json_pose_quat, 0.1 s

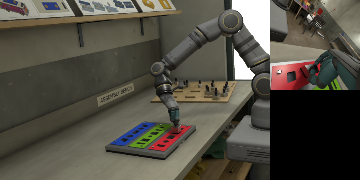R 346 219 54, -4 3 -100, -63 78 5, 3, tips 14 27 90, 16 47 92, 5 38 53. Base. Camera -129 1218 433, 52 -83 -21, -85 -51 -10
{"arm": {"position": [0.346, 0.219, 0.054], "rotation": [0.012, 0.335, -0.942, -0.022], "gripper": 0.003, "thumb": [0.014, 0.027, 0.090], "index": [0.016, 0.047, 0.092], "middle": [0.005, 0.038, 0.053]}, "base": [0.000, 0.000, 0.000]}

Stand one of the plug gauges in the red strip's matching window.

{"arm": {"position": [0.346, 0.219, 0.051], "rotation": [0.013, 0.335, -0.942, -0.023], "gripper": 0.000, "thumb": [0.015, 0.033, 0.088], "index": [0.017, 0.042, 0.089], "middle": [0.005, 0.037, 0.053]}}
